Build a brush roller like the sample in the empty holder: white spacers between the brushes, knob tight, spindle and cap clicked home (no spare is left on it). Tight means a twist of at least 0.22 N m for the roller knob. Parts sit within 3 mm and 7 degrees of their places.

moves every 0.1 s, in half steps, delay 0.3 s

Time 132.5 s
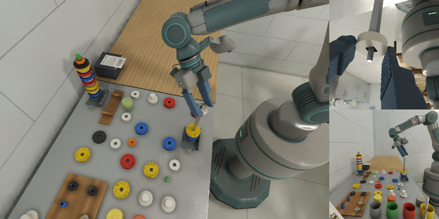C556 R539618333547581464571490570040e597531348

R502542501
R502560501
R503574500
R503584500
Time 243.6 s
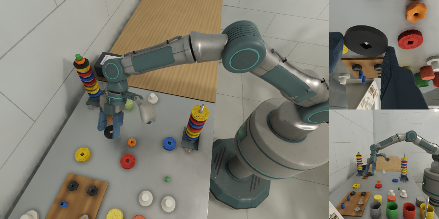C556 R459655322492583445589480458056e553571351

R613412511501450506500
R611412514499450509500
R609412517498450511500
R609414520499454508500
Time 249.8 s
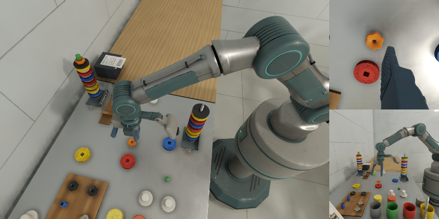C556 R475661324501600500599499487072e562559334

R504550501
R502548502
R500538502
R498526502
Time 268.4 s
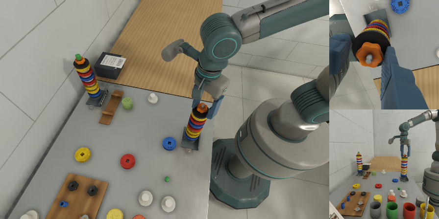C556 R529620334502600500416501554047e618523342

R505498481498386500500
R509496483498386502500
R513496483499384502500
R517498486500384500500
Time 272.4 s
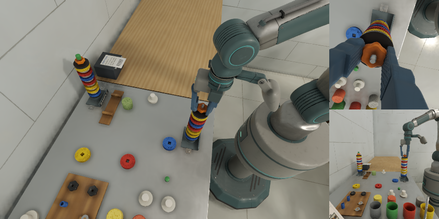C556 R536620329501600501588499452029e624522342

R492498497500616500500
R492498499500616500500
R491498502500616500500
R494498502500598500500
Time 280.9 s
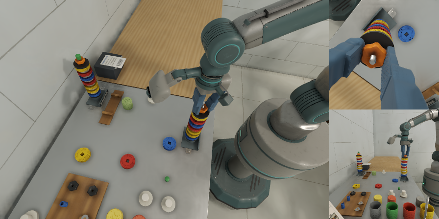C556 R529620331501600500403500477029e618523342

R504498504500544500500
R506498506500570500500
R509498509500598500500
R511498510498612499500
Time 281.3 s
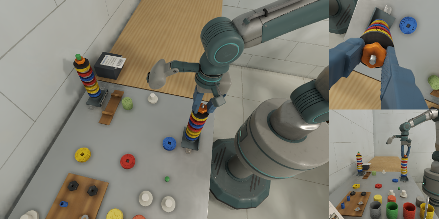C556 R529620332501600500401501511029e618523342

R513498509499612498500
R512498506500594500500
R510498503500572500500
R507498500498540499500
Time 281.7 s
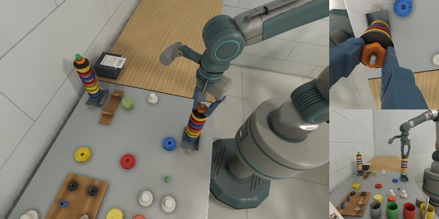C556 R531620334500600500429500570029e619523342

R504498500
hold
R503498499500500500500
hold
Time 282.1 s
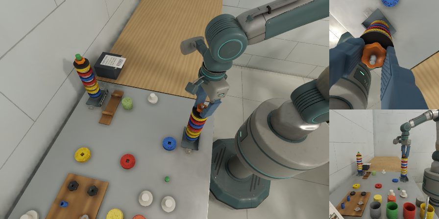C556 R532620335500600500465500594029e621522343

hold
R500498504500500500518
R497498508500494500500
R493498506500468500500
R492496499500436500500
R491496491500410500500
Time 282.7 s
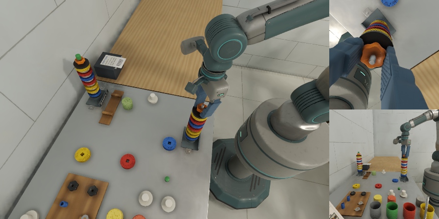C556 R532620335500600500465500594039e621523343

R490498486500396500500
R493498485500392500500
R496498483498390501500
R501496482498390501500
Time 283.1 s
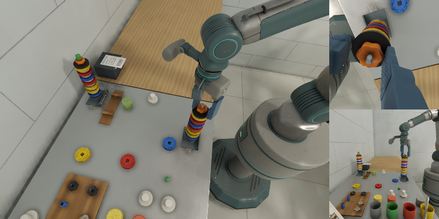C556 R529620334501600500418501557047e618523342

R502496481498390500500
R506498482498390500500
R512498484500390500500
R515498487499390502500
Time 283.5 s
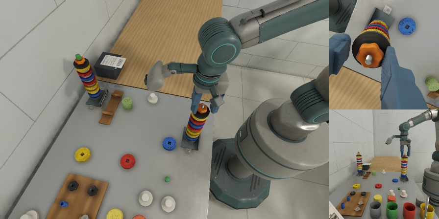C556 R528620330501600500402501479047e617523341

R518498488499390502500
R520498492499390499500
R520496495499390498500
R521496499500390500500
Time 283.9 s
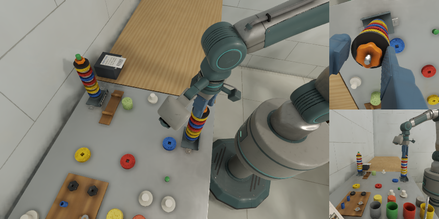C556 R531620327501600500449501414047e619523341

R523498503500390500500
R521498508500390500500
R520498510501390498500
R518496514501390498500
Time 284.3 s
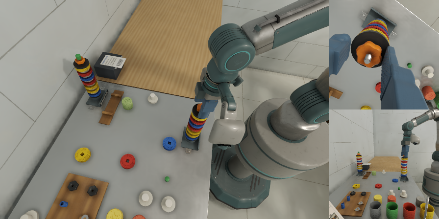C556 R535620326501600501528500404047e622522341

R513498516500394500500
R505498516500412500500
R498498514500434500500
R496498508500462500500
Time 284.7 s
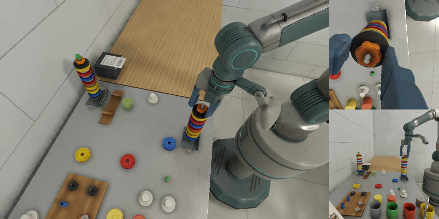C556 R538620329501600500589499454047e625522342

hold
hold
hold
R502496502502502500460
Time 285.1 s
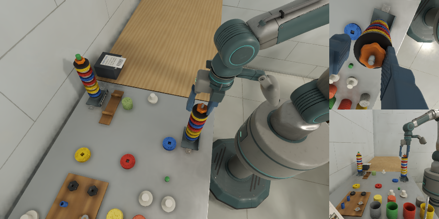C556 R537620331501600500599499484047e625522342

R502496502500500500460
R502498500500500500460
R504498499500500500460
R504498499500500500470
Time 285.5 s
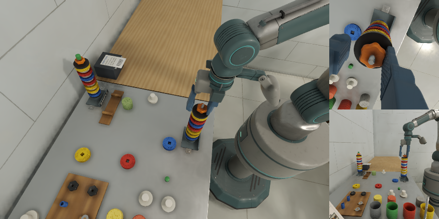C556 R537620331501600501599499484044e625522342

hold
R504498497500518500500
R501498494500548500500
R500498492500576500500
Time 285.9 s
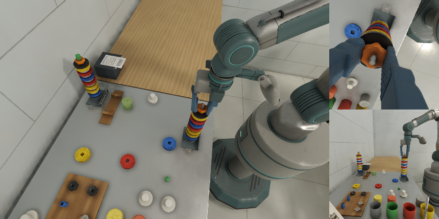C556 R537620331501600500599499483029e625522342

R497498491500594500500
R495498491500604500500
R494498492500608500500
R491498495500608500500
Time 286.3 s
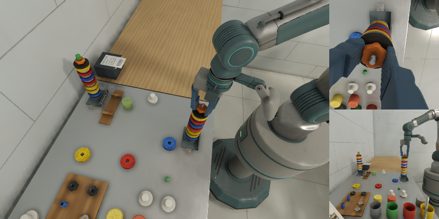C556 R536620329501600500579499438029e623522342

R490498497500610500500
R490498499500610500500
R492498501500608500500
R492498505500608500500
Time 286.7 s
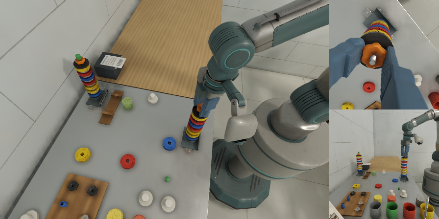C556 R534620328501600500520500402029e622522342

R494498506500610500500
R496498509500610500500
R496498511500608500500
R499498512500608500500
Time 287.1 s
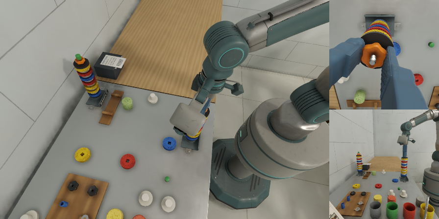C556 R531620329501600500435501424029e619523341

R501498512500610500500
R505498512500610500500
R507498512500608500500
R508498511500598500500
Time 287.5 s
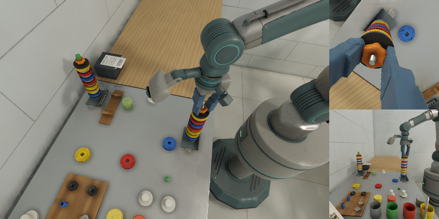C556 R529620331501600500400501494029e618523342

R509498507500580500500
R507498505500552500500
R506498501500524500500
hold
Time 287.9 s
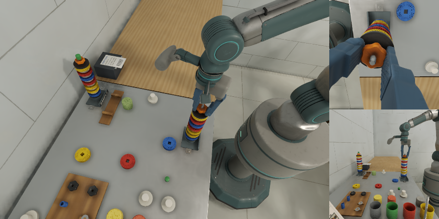C556 R530620334501600500420500560029e619523342

hold
R504498499500506500500
R504498499500508500500
hold
hold
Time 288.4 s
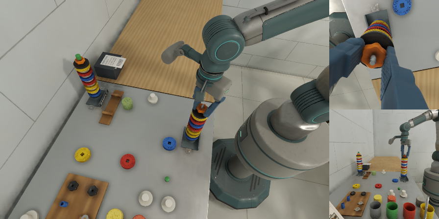C556 R530620334501600500426500567029e619523342

R503498500500500500500
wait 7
R503498500500500500515
hold
hold
hold
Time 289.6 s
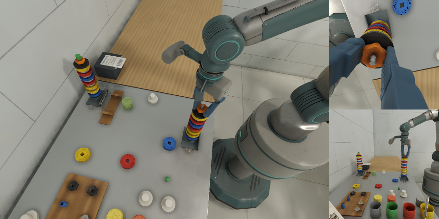C556 R530620334501600500427501568029e619523342

hold
R501490501500502500500
R500480503500504500500
R500462503
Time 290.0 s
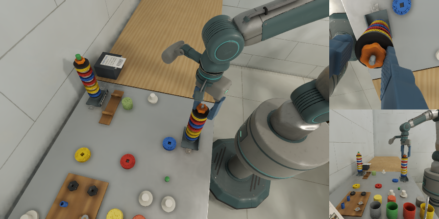C556 R530620334501600500427500568044e619523342

R500444503499502501500
R493446493499498501500
R482462479500492500500
R467492457500484500500
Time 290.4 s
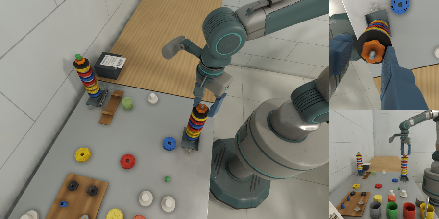C556 R530613334501600500428501570044e621522343

R457522436500476500500
R459552422497464500500
R465576413496454501500
R474592414494442502500
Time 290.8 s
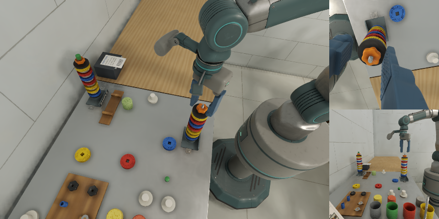C556 R523611326501600500421501562044e614524340

R480602417493432504500
R478604423492426507500
R471600425495424514500
R464592430498428518500
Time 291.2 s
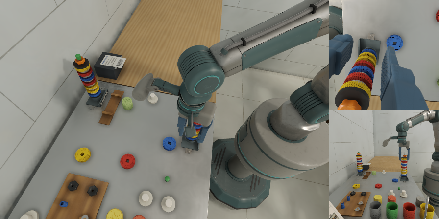C556 R516630308501600497403502525044e601529333

R464582435499438520500
R467568449499450518500
R477556461500464516500
R485542476499478510500
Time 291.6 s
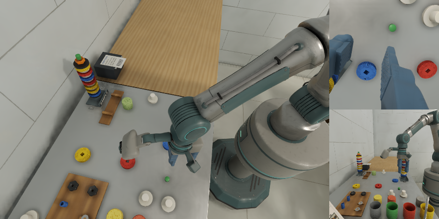C556 R510648294495600495403494479044e592535327

R494530489500488506500
R499516497
hold
hold
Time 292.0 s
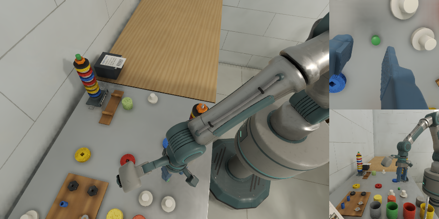C556 R505661287488599493411486456044e585541321

hold
R502498501500500500482
R502508501
R500520500
R499538502
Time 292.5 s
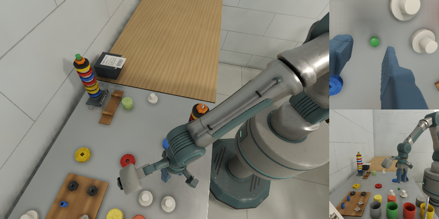C556 R505661287487599493412485455044e585541321

R499548502499500502500
R501548503
R504538502
R505528503
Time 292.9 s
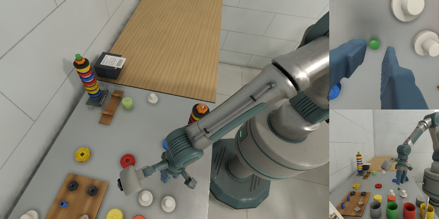C556 R505666287487599493412485455026e582543320

R505518503
R504508502
hold
hold
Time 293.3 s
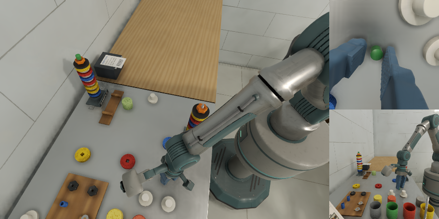C556 R505675287487599493412485455026e578546318

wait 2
R503498499
hold
R502500501
hold
R502498501
hold
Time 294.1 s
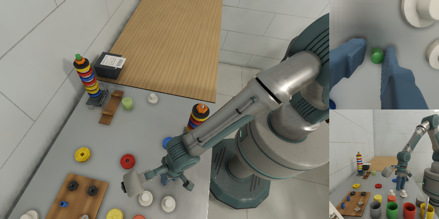C556 R505677287487599493412485455026e578547318

hold
hold
hold
hold
R502496501500500500474
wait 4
R502486501
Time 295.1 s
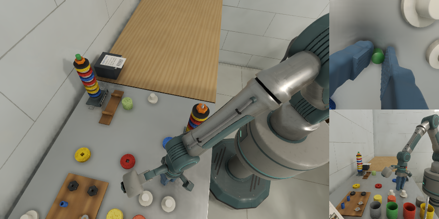C556 R505677287487599493412485455017e578547318

R502472501
R507448510498498499500
R511424518500496496500
R523402535498490490500
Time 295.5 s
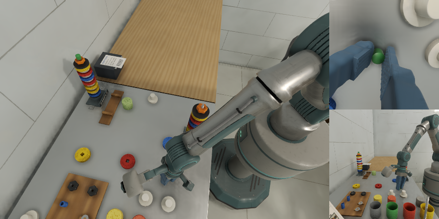C556 R505675287487599493412485455016e579546318

R534388550498484486500
R542380558496476487500
R545376558494466490500
R547374556493456496500
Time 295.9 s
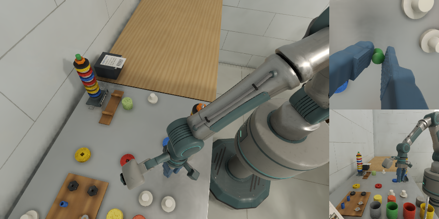C556 R509656293493599491414489449016e588537326

R544374555492448501500
R542376558495440509500
R539380565498434515500
R542396571499436516500
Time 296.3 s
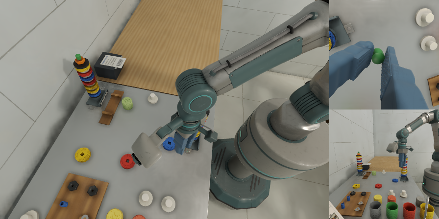C556 R517633304499599485429489430016e599530333

R546418573499444510500
R544444568500458504500
R540464559501468502500
R531486542502478500500
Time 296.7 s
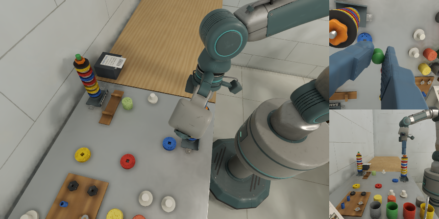C556 R526608319497598481474481405016e621523342

R521504526502488498500
R512508512
hold
hold
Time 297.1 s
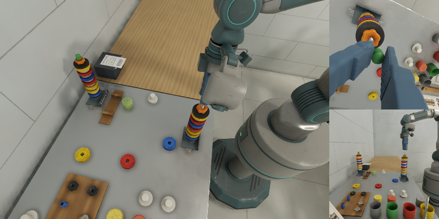C556 R533604328499598481490481402016e626522344

hold
R500512500
R500526500
R500530500500498502500
R502524500
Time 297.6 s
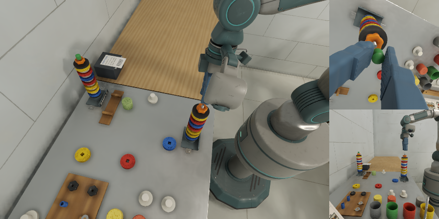C556 R533605329500598481490481402016e626522344

R504514499
hold
hold
hold
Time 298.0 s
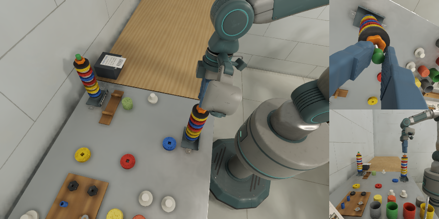C556 R533612329499598481491481402016e625522344

R502498502
R502504502
R502508500
R502510500
R502510500
R502510500
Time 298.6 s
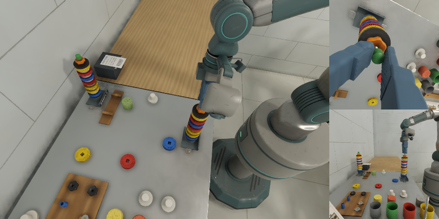C556 R533613329499598481491481402016e624522344

R502508500
R502498500
hold
hold
